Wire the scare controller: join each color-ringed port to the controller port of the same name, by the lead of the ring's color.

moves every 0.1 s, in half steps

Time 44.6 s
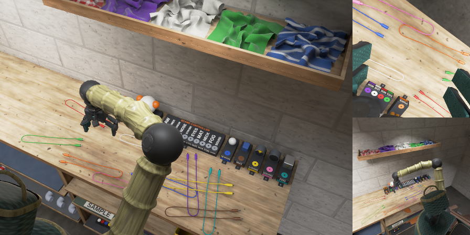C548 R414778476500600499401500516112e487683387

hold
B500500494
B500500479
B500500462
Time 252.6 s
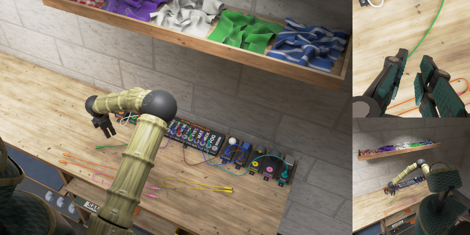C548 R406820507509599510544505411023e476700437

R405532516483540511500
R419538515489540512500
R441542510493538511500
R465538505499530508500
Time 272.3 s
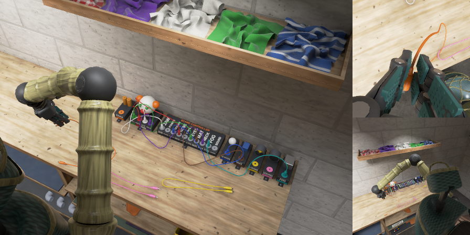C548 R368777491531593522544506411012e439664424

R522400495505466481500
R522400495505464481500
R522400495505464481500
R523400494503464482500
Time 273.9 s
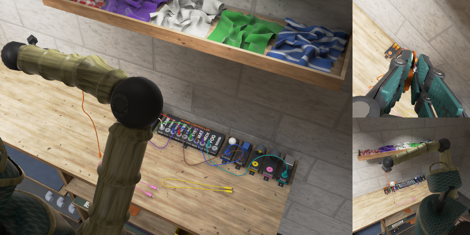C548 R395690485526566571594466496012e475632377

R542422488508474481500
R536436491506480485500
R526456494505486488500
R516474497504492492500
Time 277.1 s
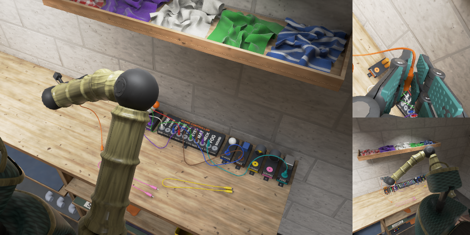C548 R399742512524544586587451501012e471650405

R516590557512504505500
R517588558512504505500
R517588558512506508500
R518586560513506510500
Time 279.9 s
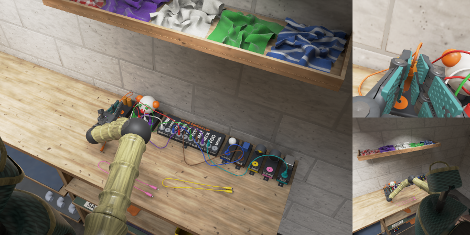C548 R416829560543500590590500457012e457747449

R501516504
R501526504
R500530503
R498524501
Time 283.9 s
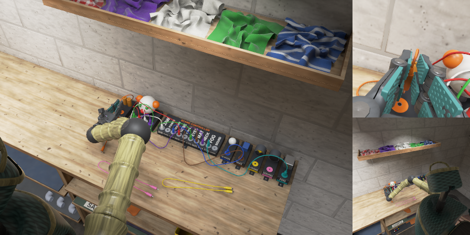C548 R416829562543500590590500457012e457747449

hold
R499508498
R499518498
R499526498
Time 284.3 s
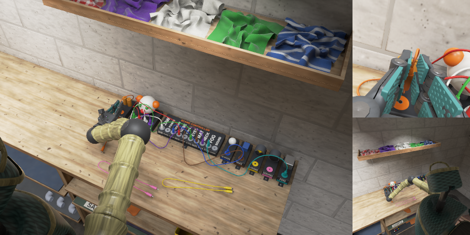C548 R416830562543500590590500457012e457749449

R500530500
R500526500
R500516500
R500516500
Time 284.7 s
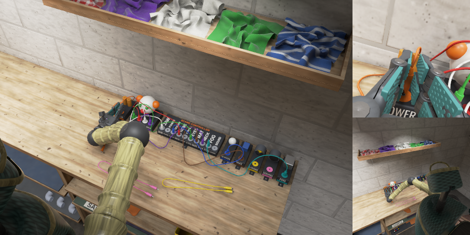C548 R416834562543499590590500457012e455753449

hold
R500516500
hold
hold
R500518500
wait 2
R500510500
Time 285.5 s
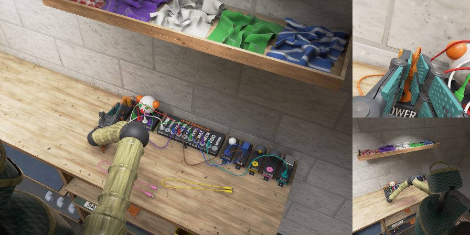C548 R416834561543498590590500457012e455753449

R500500500
R497490497
R498484494
R498484494
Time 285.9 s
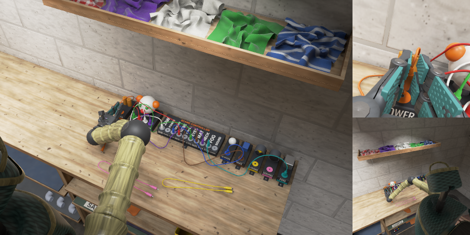C548 R416832561543500590590500457012e456750449

R499494498
hold
hold
hold
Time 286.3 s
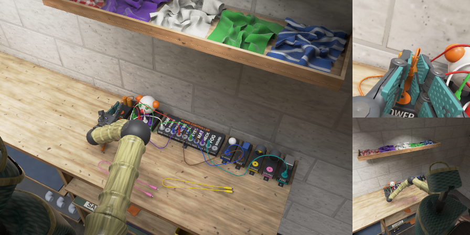C548 R416832561543500590590500457012e457750449

R500506500
R501516502
R501518502
R500514500
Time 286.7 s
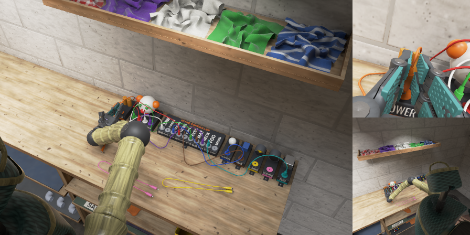C548 R416834561543500590590500457012e456752449

R500510500
hold
hold
R500514500
R500520500
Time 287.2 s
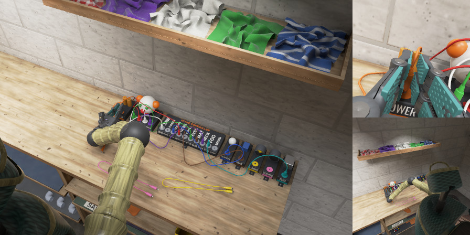C548 R416835561543500590590500457012e455753449

R500526500
R500530500
hold
hold
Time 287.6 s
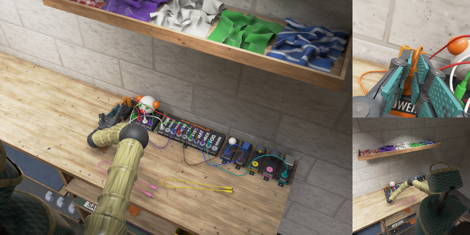C548 R416836561543498590590500457012e455755449

hold
R501514502
R501508502
R501502502
R501496502
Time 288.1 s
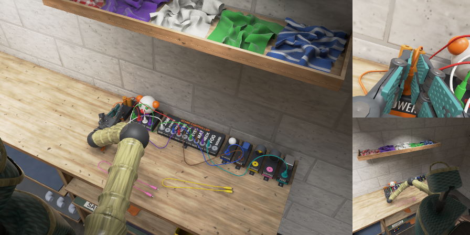C548 R416836561543499590590500457012e455754449

R500494500
hold
hold
R502494499502500499510
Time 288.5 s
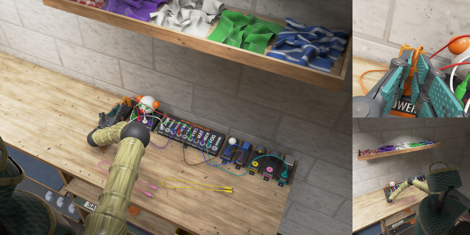C548 R416836561543501590590500457012e456754449

hold
hold
R499504498
R496504495
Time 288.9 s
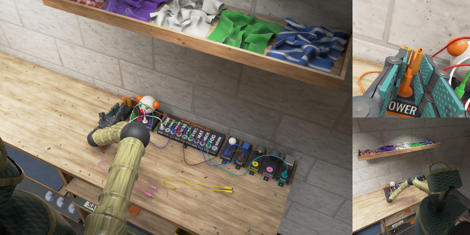C548 R416836561543500590590500457022e456753449

R491500486
R486492470498498501500
R477486454495496504500e511466501
R475476448487488506500
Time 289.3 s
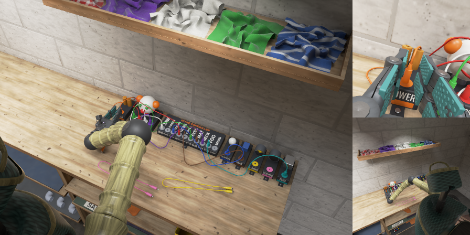C548 R411833552538506592592500462022e460746449

R476462449476478509500
R479452450469472513500
R477452447463470515500
R474458441462470513503e570400468
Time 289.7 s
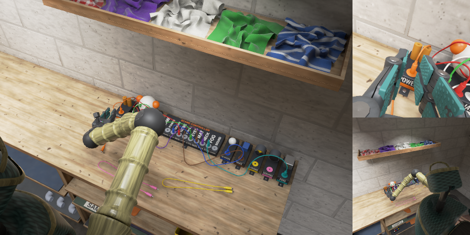C548 R407824541519529594598502479022e472729445

R472464435461472512500e562404465
R471472428456476513500e549410465
R472480425453480513500e530414467
R473490424452488511500
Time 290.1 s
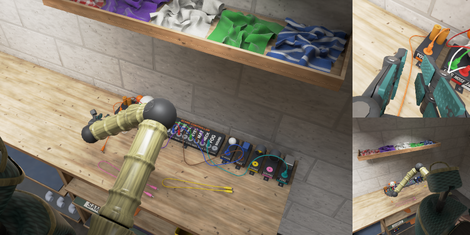C548 R401819523500562579600507494025e482706437

R475500425451494509500
R477508434450498505500
R481514443449502504500
R483518452449506504500e469464497
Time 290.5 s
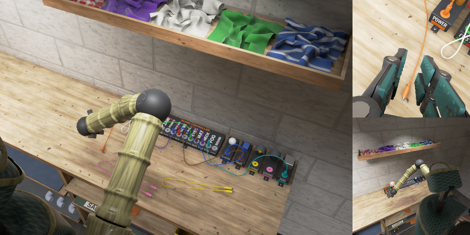C548 R397822511499583555599507491025e477695435

R488522461450508502500e485498504
R492526468450508502500e493522511
R492526475450510502500e501544517
R493526479453510503500
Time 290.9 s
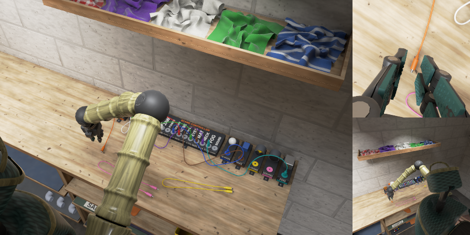C548 R395827504500598522598504482025e476699436

R497526487460508502500
R499522493469506500500
R496512495480504501500
R497506497488502502500
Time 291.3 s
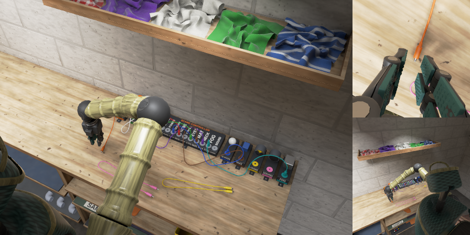C548 R395831503500600502598501478025e476710440

hold
hold
R504510505
R507520512
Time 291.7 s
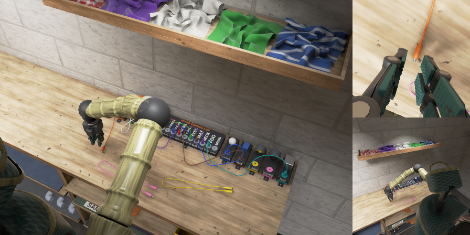C548 R395832503499600500598501478025e477711440

R515540521500502497500
R521554529
R519564523500502500500
R513564515
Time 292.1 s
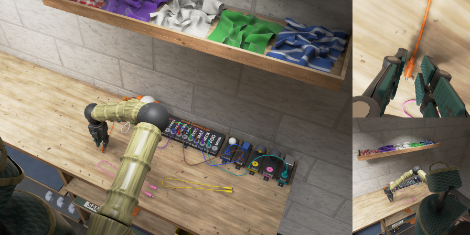C548 R399845509500600500597500477025e476720442

R506548508
R501530502
R499514498
hold
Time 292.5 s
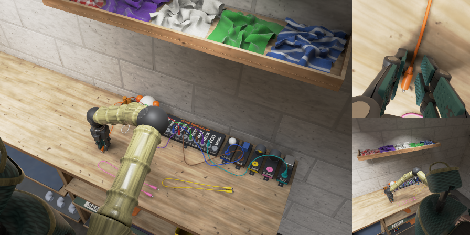C548 R399850509500600500597500477025e475725444

R500504500500500500490
R500504500500500500490
R499504498502500499490
R499502498502500499493
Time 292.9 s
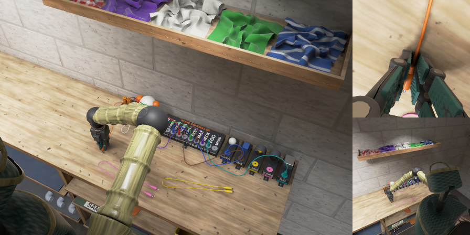C548 R399850509501600500597499477012e475725444

R499502498500500500494
R500502500500500500494
R500502500500500500494
hold
hold
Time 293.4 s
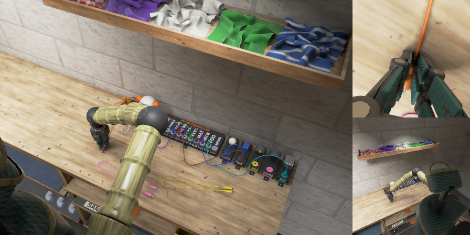C548 R399850509500600500597500477012e475725444

R500492500
R500478500
R500452500503500500500
R499428498
